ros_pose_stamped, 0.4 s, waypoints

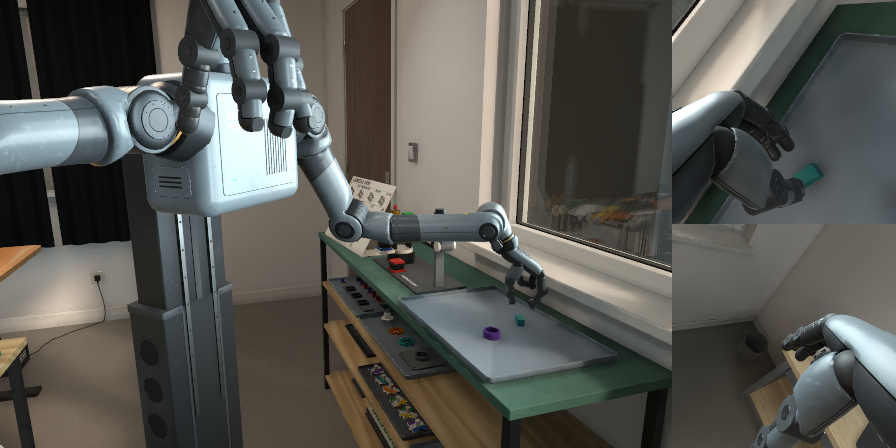R 456 -440 521, 0 0 -100, 98 -18 0, 96, tips 17 -13 122, 29 106 123, 6 107 125, -18 107 121. L 548 479 69, -10 -4 -99, -93 -35 10, 30, tips 17 -24 123, 26 -70 125, 6 -70 124, -13 -40 67. Base. Camera 696 -714 515, -48 85 -21, 87 49 -2
right_pose: {position: {x: 0.4561, y: -0.4404, z: 0.5206}, orientation: {x: -0.768, y: -0.641, z: -0.002, w: 0.000}}
right_gripper: {position: 0.0960}
right_thumb: {thumb_x: 0.0169, thumb_y: -0.0127, thumb_z: 0.1219}
right_index: {index_x: 0.0291, index_y: 0.1060, index_z: 0.1235}
right_middle: {middle_x: 0.0056, middle_y: 0.1070, middle_z: 0.1246}
right_ring: {ring_x: -0.0180, ring_y: 0.1068, ring_z: 0.1211}
left_pose: {position: {x: 0.5475, y: 0.4795, z: 0.0690}, orientation: {x: 0.822, y: -0.567, z: -0.030, w: 0.043}}
left_gripper: {position: 0.0298}
left_thumb: {thumb_x: 0.0170, thumb_y: -0.0237, thumb_z: 0.1234}
left_index: {index_x: 0.0256, index_y: -0.0699, index_z: 0.1247}
left_middle: {middle_x: 0.0056, middle_y: -0.0700, middle_z: 0.1244}
left_ring: {ring_x: -0.0131, ring_y: -0.0400, ring_z: 0.0667}
base: {forward: 0.0000, left: 0.0000, turn_left: 0.000}

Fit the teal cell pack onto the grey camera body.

right_pose: {position: {x: 0.4559, y: -0.4403, z: 0.5207}, orientation: {x: -0.768, y: -0.641, z: -0.002, w: 0.000}}
right_thumb: {thumb_x: 0.0168, thumb_y: -0.0127, thumb_z: 0.1219}
right_index: {index_x: 0.0291, index_y: 0.1059, index_z: 0.1235}
left_pose: {position: {x: 0.5456, y: 0.4772, z: 0.0527}, orientation: {x: 0.820, y: -0.570, z: -0.031, w: 0.041}}
left_gripper: {position: 0.0303}
left_thumb: {thumb_x: 0.0169, thumb_y: -0.0238, thumb_z: 0.1233}
left_index: {index_x: 0.0256, index_y: -0.0705, index_z: 0.1247}
left_middle: {middle_x: 0.0056, middle_y: -0.0698, middle_z: 0.1245}
left_ring: {ring_x: -0.0131, ring_y: -0.0403, ring_z: 0.0670}
